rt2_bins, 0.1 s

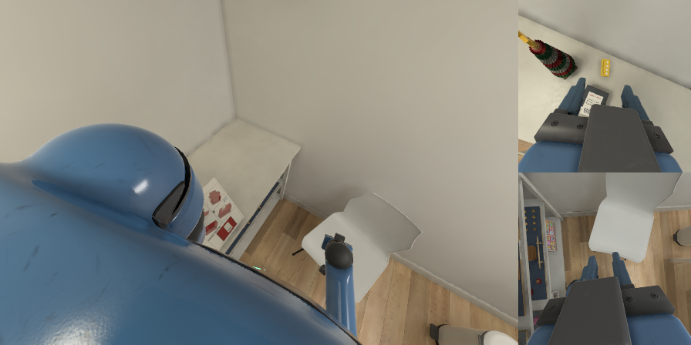R 435 -90 160, 54 -5 -84, 13 -98 14, 30. L 29 690 360, -16 55 -82, 96 27 0, 68. Base. Camera 85 49 912, 48 36 -80, 60 -80 0

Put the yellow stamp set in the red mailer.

0 128 128 128 128 128 128 175 128 128 128 128 128 128 71 128 128 128
